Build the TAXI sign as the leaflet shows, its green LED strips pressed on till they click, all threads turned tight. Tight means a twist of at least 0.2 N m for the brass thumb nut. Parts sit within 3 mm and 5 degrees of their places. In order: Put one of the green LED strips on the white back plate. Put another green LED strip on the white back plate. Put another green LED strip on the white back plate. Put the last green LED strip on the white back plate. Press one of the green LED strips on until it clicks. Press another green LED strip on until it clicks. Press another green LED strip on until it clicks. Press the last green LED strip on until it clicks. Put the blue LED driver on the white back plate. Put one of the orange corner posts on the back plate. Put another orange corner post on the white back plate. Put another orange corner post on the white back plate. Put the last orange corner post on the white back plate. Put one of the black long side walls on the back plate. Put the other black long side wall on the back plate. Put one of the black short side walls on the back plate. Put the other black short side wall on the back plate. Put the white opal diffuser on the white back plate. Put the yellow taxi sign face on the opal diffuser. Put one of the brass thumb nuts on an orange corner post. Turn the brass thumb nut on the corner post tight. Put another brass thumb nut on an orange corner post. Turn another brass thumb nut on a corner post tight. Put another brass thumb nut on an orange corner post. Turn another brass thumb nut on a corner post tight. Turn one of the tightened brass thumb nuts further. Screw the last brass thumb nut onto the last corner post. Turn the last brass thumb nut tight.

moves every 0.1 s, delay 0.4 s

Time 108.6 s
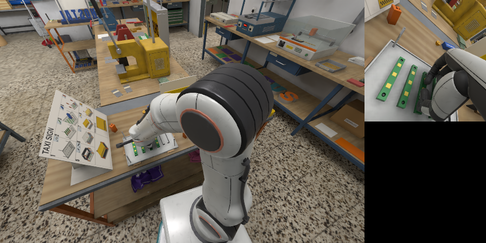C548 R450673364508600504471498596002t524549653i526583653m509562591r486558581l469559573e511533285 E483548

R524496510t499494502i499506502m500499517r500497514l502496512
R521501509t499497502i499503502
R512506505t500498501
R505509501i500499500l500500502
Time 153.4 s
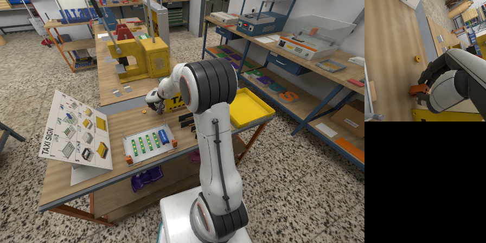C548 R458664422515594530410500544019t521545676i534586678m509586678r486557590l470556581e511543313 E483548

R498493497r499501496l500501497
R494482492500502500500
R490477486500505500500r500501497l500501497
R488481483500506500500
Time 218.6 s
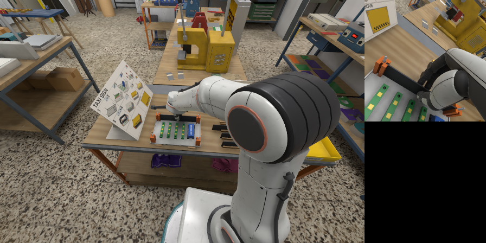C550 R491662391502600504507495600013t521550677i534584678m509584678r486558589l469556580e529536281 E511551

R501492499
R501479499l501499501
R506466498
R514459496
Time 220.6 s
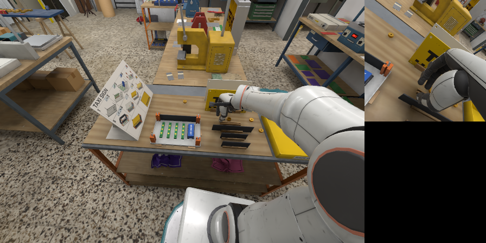C550 R554647378499600501508499600018t521547677i534586678m509586678r486557594l470555584e543530256 E511551

R510515497
hold
hold
hold
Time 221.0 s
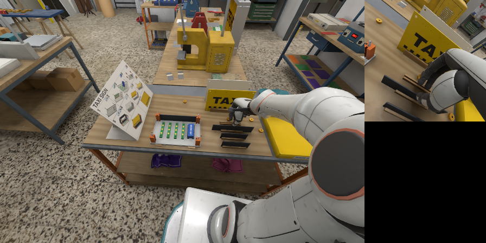C550 R570652374499600500508500600018t521547677i534586678m509586678r486557594l470555584e544530259 E511551

R500500500
R500502500
R500510499
R499517499
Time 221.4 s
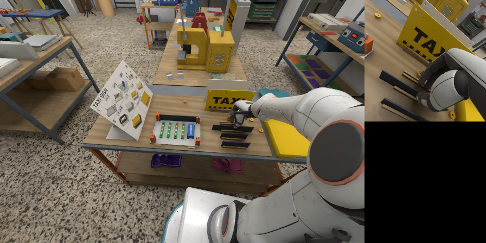C550 R572655373499600500507500600018t521547677i534586678m509586678r486557594l470555584e546530261 E511551

R499518500
R500513500
R500506499500500500500
R500501499
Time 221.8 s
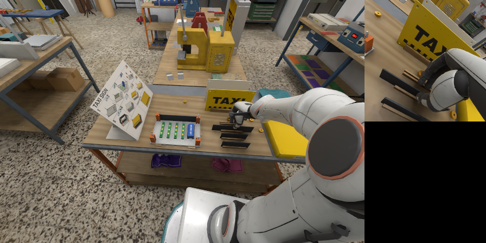C550 R572658373500600500507500600018t521547677i534586678m509586678r486557594l470555584e546530263 E511551

hold
hold
hold
hold
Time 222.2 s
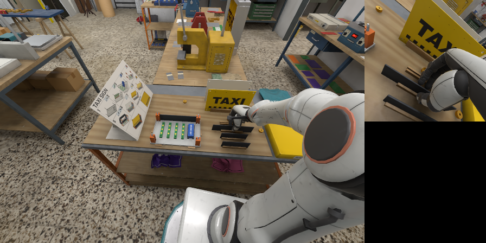C550 R572663373500600499507501600018t521547677i534586678m509586678r486557594l470555584e548531267 E511551

hold
R499499499
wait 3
Rt501506500i500495500m500495500
hold
Rt500505500i500495500m500495500
Rt500505500i500495500m500495500
Rt500504500i500495500m500495500
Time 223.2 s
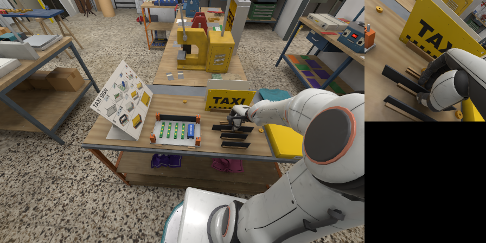C550 R571663373500600499507501600018t521547677i534586678m509586678r486557594l470555584e548531266 E511551

Rt500505500i500494500m500495500
Rt500504499i499498499m500498499
Rt501513495i498495497m500495497r500501497l500501497
Rt502522491i497491496m499491495r500500496l501500496
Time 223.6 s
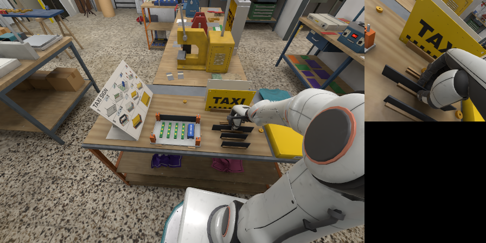C550 R571663373500600499507501600005t521553677i534580678m509579678r486557594l470555584e548531266 E511551

Rt503524490i497488495m499489494r500500496l501501496
Rr500500496l501501496
Rm499489494r500500496
Rr500501496l500501497
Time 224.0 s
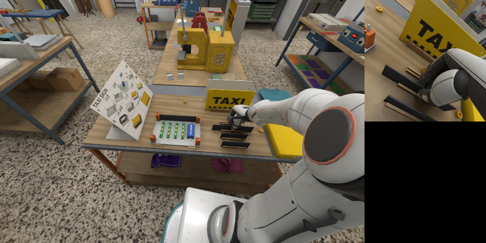C550 R571663373500600499507501600000t521556677i534577678m509577678r486557593l470556584e548531266 E511551

Rr500501496l500501497
hold
R499493499i498489496r500501496l500501497
R497480499
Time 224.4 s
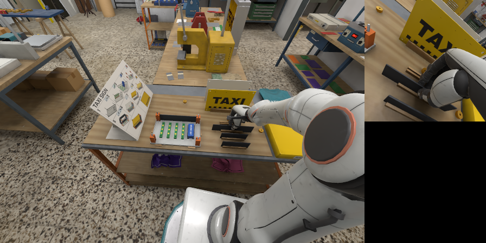C550 R571663373500600499507501600000t521557676i533576678m509577677r486557588l470557578e548531267 E511551

R490470497
R478465493r499502498l500501498
R467469490501500500500
R459476489
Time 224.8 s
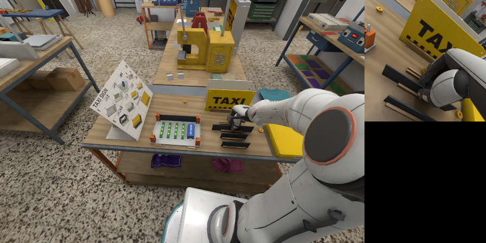C550 R571662373499600499507501600000t521557676i533576678m508577677r486558583l470558575e547531266 E511551

R454482487r500502499
R453484487500500500500
R452485487
R452486488501500501500
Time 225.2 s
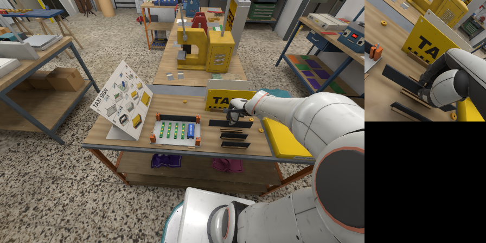C550 R562649371500600501508499600000t521557676i534577678m508577677r486560580l469560572e542530252 E511551

R452486488
R452486487
R452486487500499501500
R451486487
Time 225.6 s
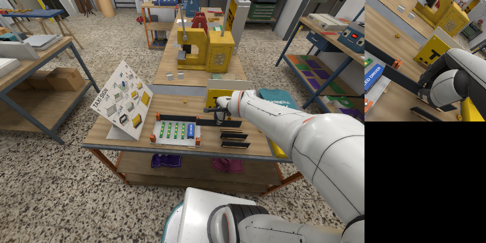C550 R543641366502600502508498600000t521557676i534577678m508577677r486561579l469560572e542531239 E511551

R451486488500499501500
R452487488
R452490487500500501500
R454494488
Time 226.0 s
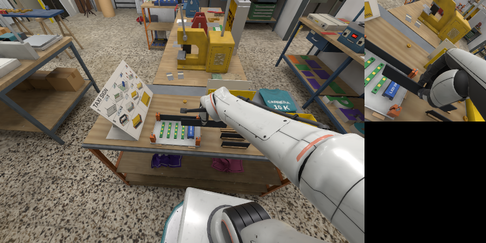C550 R522635361502600504508496600000t521557676i534577678m508577677r486561579l469560572e548532232 E511551

R461503489
R473514492499499501500
R483523495
R492528497
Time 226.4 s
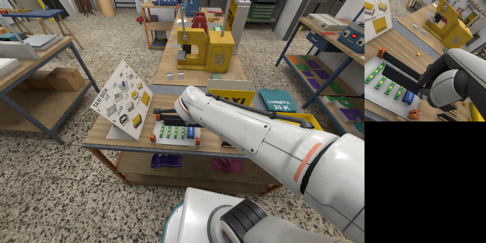C550 R502629356503600506508494599000t521557676i534577678m508577677r486561579l469560572e553532235 E511551

R497528498
R500524499
R501516499t502522492
R501506499
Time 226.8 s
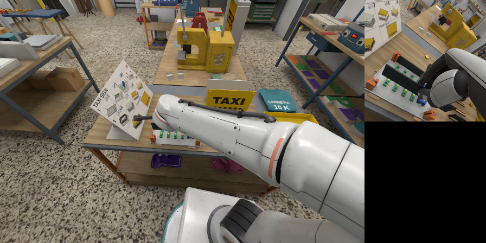C550 R489634352503600506508494599000t521557676i534577678m508577677r486561579l469560572e551531243 E511551

R501500499
hold
hold
hold
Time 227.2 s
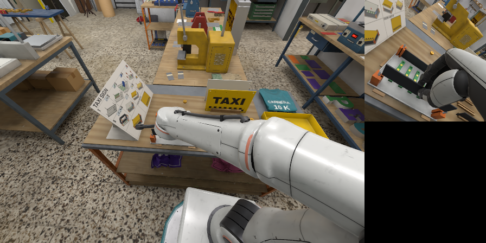C550 R488645352502600505508494600000t521557676i534576678m508577677r486561579l469560572e548530247 E511551

hold
R502499500
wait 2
R501499500
hold
R501500500
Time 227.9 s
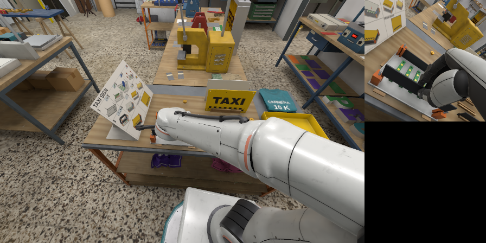C550 R488645352502600506508494600000t521557676i534576678m508577677r486561579l469560572e548530247 E511551

R501503500500500499500
R501505500499500498500
R501506500
R501505500
R500503500
R499500500
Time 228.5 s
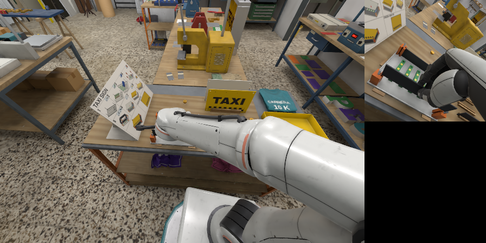C550 R488646352503600505508495600000t521557676i534576678m508577677r486561579l469560572e547530248 E511551

R500502499501500502500
R502504499501500503500
R503502499500500502500
hold
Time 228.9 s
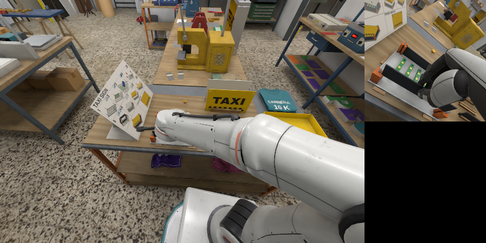C550 R488648352504600505508495600000t521557676i534576678m508577677r486561579l469560572e545530250 E511551

R501499500
hold
R501501500
R501510500
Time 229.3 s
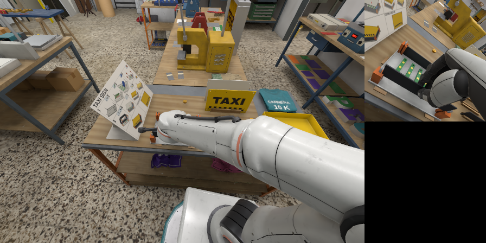C550 R488650352501600505508495600000t521557676i534576678m508577677r486561579l469560572e546530249 E511551

R501520499
R501523499
R501520499
R502514500
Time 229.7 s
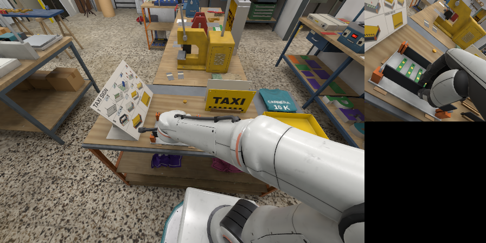C550 R488651352501600505508495600000t521557676i534576678m508577677r486561579l469560572e545530250 E511551

R501508500
R501504499
R501501499
hold
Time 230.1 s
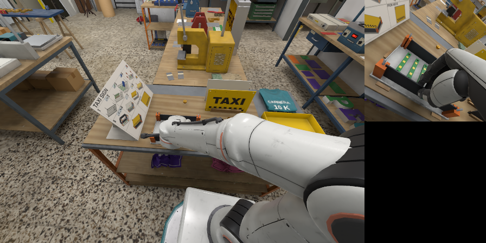C550 R488660352501600505508495600000t521557676i534576678m508577677r486561579l469560572e541530255 E511551

hold
Rt501511496i499494498m500495498
Rt500501500i500499500m500499500
Rt500499500i500501500m500501500
Rt500499500i500502500m500502500
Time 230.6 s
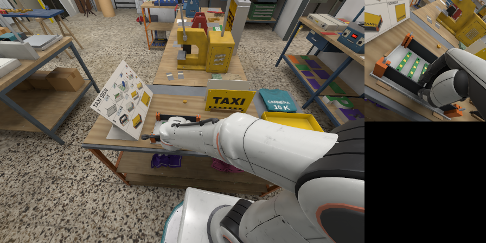C550 R488662352501600505508495600000t521557676i534576678m508577677r486561579l469560572e540530257 E511551

Rt500499500i500502500m500502500
Rt500498500i500503500m500503500
Rt501495500i500505500m500505500r500497504l501498505
Rr500496505l500498504
Rr500498508l501497508
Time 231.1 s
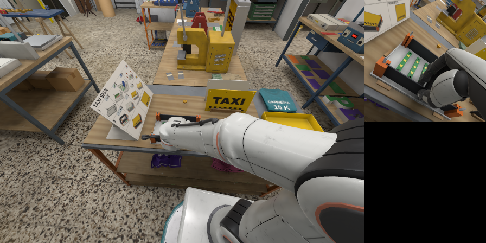C550 R488662352501600505508495600003t521554676i534578678m509579678r486561579l469560572e540530257 E511551

Rr500499505l500499505
Rt500499500r500500504l500500504
Rr500500503l500500502
Rr500500503l501500502
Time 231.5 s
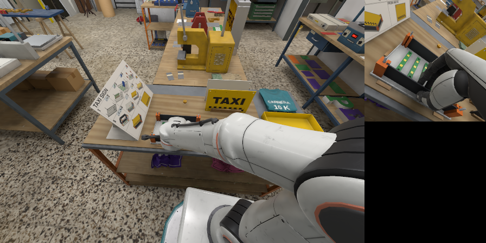C550 R488662352501600505508495600012t521550676i534583678m509584678r486558584l469557576e540530257 E511551

Rr500500503l501500502
Rr500500503l501500502
R501492500l500499502
R501479500l500499501
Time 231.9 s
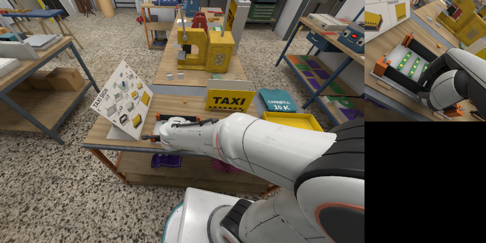C550 R488662352501600505508495600014t521549676i534584678m509584678r486558590l469556582e540530257 E511551

R506467500
R515460500
R527464502t500498500i500502500m500502500
R540477504499500500500
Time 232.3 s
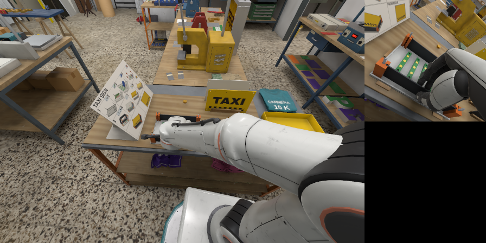C550 R488660352501600505508495600014t521549676i534584678m509584678r486557593l469556584e540530256 E511551

R550492505
R553499505499500500500
R553503504
R551504504499500499500
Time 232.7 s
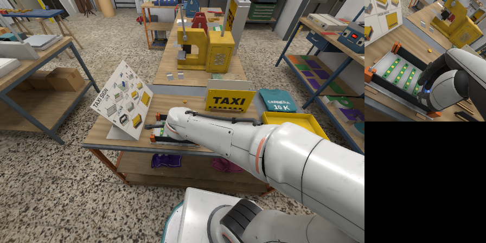C550 R496645353501600505508495600016t521548676i534585678m509585678r486557593l469555584e549531244 E511551

R552504504
R551503505
R549504504499501499500
R546504503
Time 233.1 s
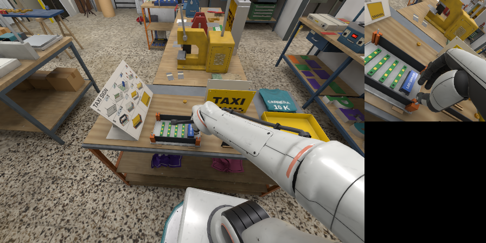C550 R518645355500600503507497600018t521547676i534586678m509586678r486557593l469555584e549532234 E511551

R546503504
R546503504500500499500
R546505504499500499500
R545507503
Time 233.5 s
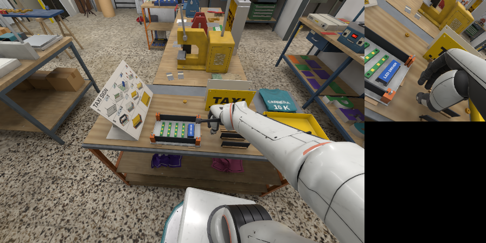C550 R539647357499600501508499600018t521547676i534586678m509586678r486557593l469555584e543532232 E511551

R543511503
R533515502
R520518501499500499500
R510514500
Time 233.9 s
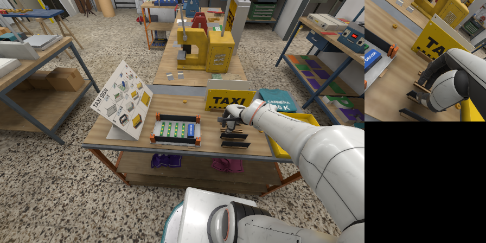C550 R558648359498600500508500600018t521547676i534586678m509586678r486557593l469555584e539531238 E511551

R503506500
R500501499
hold
hold
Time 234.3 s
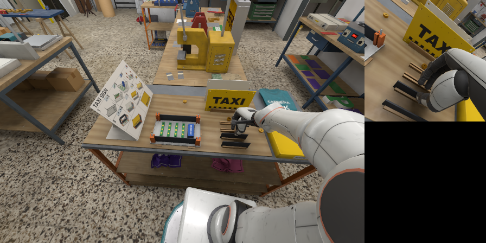C550 R570655360498600499508501600018t521547676i534586678m509586678r486557593l469555584e541530249 E511551

hold
hold
R499500500
hold
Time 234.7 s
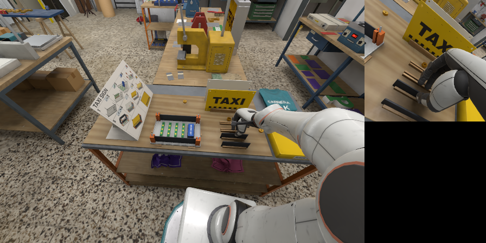C550 R571655360499600499508501600018t521547676i534586678m509586678r486557593l469555584e541530250 E511551

hold
R500501499
R500509499
R501516499
R501516499
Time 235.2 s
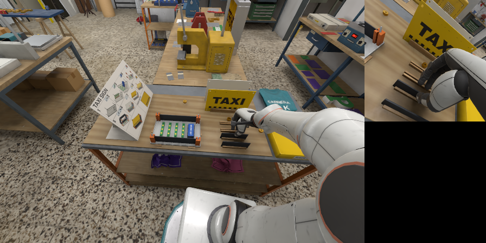C550 R570655360499600499508501600018t521547676i534586678m509586678r486557593l469555584e541530250 E511551

R500512499
R500506499
hold
hold
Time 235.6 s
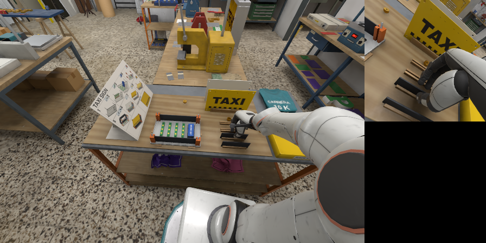C550 R571660360499600499508501600018t521547676i534586678m509586678r486557593l469555584e542530253 E511551

hold
Rt500505500i500495500m500495500
hold
Rt500505500i500494500m500495500
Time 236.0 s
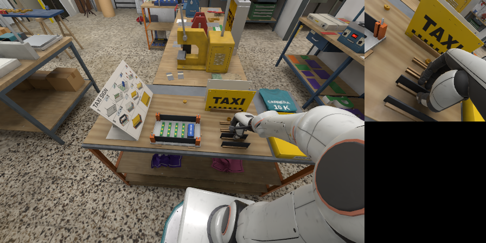C550 R571663360499600499508501600018t521547676i534586678m509586678r486557593l469555584e543530255 E511551

Rt500504500i500494500m500495500
Rt500504500i500494500m500495500
Rt500504500i499494500m500495500
Rt500503499i499497499m500499499
Rt501513496i498494497m500495497r500500497l501500498
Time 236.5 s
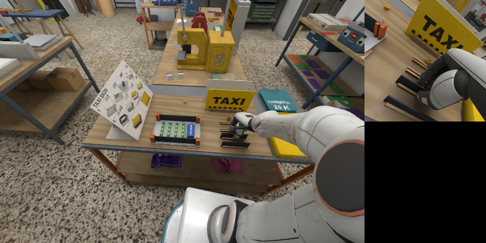C550 R571663360499600499508501600008t521552676i534580678m509581678r486557593l469555584e543530255 E511551

Rt502522492i497490495m500492495r500500496l501501496
Rt503524491i497488495m499490495r500500496
Ri497487495m499489495r500500496l501501496
Rr500500496l501501497
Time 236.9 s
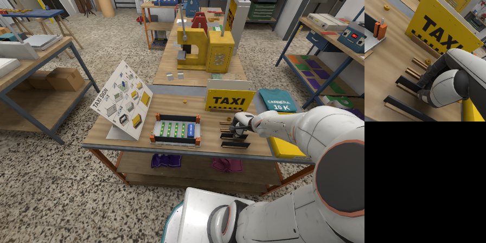C550 R571663360499600499508501600001t521554677i534576679m509576678r486557593l469555584e543530255 E511551

Rr500501496l501501497
Rr499501496l500501497
hold
R500494500500501499500r499501496l500501497
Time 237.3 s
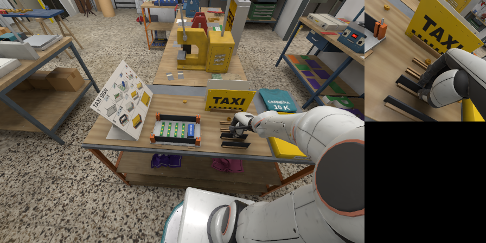C550 R570663360499600499508501600000t521556676i534576678m509576677r486557588l470557580e543530255 E511551

R500483500500504499500
R499475499500506500500t503523491r500501497l500501497
R496475499500507500500
R494478500500507500500r500502499
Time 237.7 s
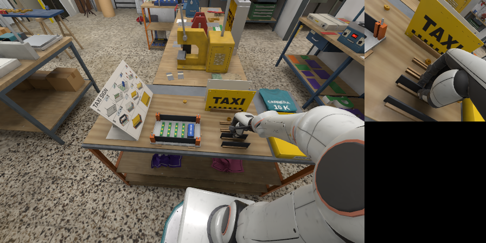C550 R570663360499600499508501600000t521556676i534575678m509576677r486558584l470558576e543530255 E511551

R493478501500507500500
R493479501500508500500
R489481501500508500500
R484486502500508500500
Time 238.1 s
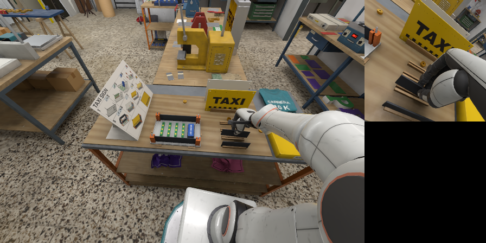C550 R570654360500600500516500599000t521556676i534575678m509576677r486559580l469559572e540530247 E511551

R481489503500508499500
R479490503500508499500
R477490503500509500500
R471492504500511500500
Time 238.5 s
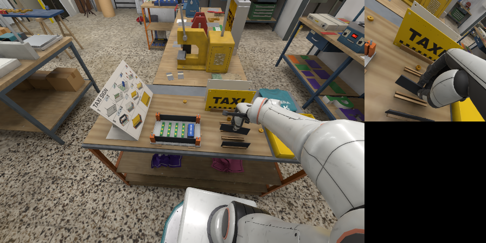C550 R566645360500600500527500596000t521556676i534575678m509576677r486560580l469559572e539531239 E511551

R464493505500512500500
R458493506500514500500
R452493506500516500500
R448492507500517500500
